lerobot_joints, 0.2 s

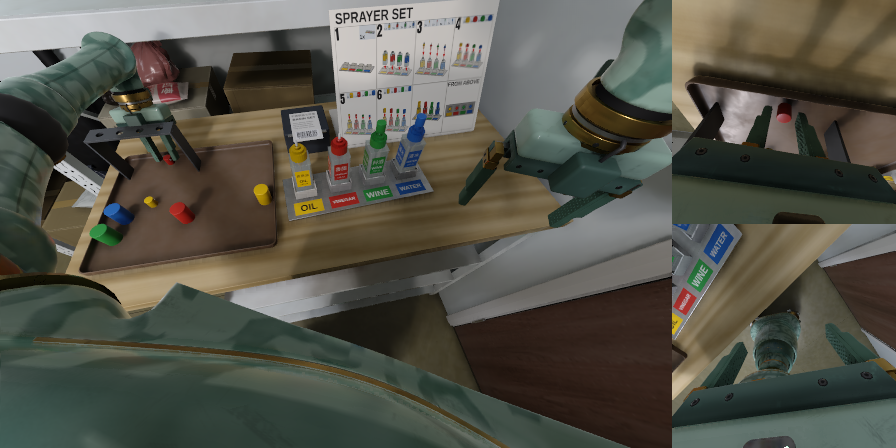R joints 120 43 -95 122 -107 109 -137, 397 -156 201, -1 0 -100, 0 -100 0, 110. L joints 81 59 -74 38 130 -126 47, 451 599 27, -29 -14 -95, 41 -91 1, 34. Torso joints 280. Base. Head 18 60. Camera 153 21 458, 48 15 -87, 31 -95 0
{"right_j1.pos": 120.3, "right_j2.pos": 42.9, "right_j3.pos": -95.2, "right_j4.pos": 122.2, "right_j5.pos": -107.3, "right_j6.pos": 109.2, "right_j7.pos": -136.6, "right_grip.pos": 100, "left_j1.pos": 80.9, "left_j2.pos": 59.0, "left_j3.pos": -74.1, "left_j4.pos": 37.9, "left_j5.pos": 130.2, "left_j6.pos": -126.1, "left_j7.pos": 46.6, "left_grip.pos": 31, "t1.pos": 280.1, "forward.pos": 0.0, "left.pos": 0.0, "turn_left.pos": 0.0, "pan.pos": 18.0, "tilt.pos": 59.9}

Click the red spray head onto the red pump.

{"right_j1.pos": 120.4, "right_j2.pos": 42.9, "right_j3.pos": -95.2, "right_j4.pos": 122.2, "right_j5.pos": -107.3, "right_j6.pos": 109.2, "right_j7.pos": -136.6, "right_grip.pos": 100, "left_j1.pos": 80.9, "left_j2.pos": 58.8, "left_j3.pos": -74.0, "left_j4.pos": 37.5, "left_j5.pos": 130.1, "left_j6.pos": -126.0, "left_j7.pos": 46.4, "left_grip.pos": 31, "t1.pos": 280.1, "forward.pos": 0.0, "left.pos": 0.1, "turn_left.pos": 0.0, "pan.pos": 18.0, "tilt.pos": 59.9}
